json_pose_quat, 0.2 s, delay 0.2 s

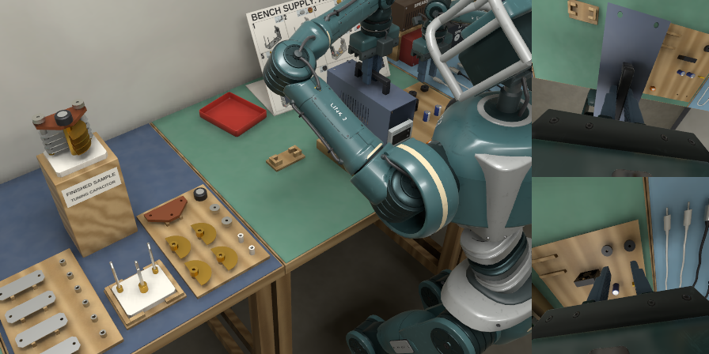R 494 -333 77, 0 0 -100, 0 -100 0, 35. L 385 -1 254, 0 0 -100, 0 -100 0, 14. Base. Camera -459 839 1001, 63 -40 -67, -57 -82 -4
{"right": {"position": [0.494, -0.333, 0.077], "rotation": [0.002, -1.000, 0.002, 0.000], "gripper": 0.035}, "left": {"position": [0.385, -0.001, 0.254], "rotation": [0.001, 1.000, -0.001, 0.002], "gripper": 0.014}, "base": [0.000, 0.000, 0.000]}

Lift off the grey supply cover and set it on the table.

{"right": {"position": [0.493, -0.333, 0.077]}, "left": {"position": [0.384, -0.001, 0.265], "rotation": [0.001, 1.000, -0.002, 0.002], "gripper": 0.000}}
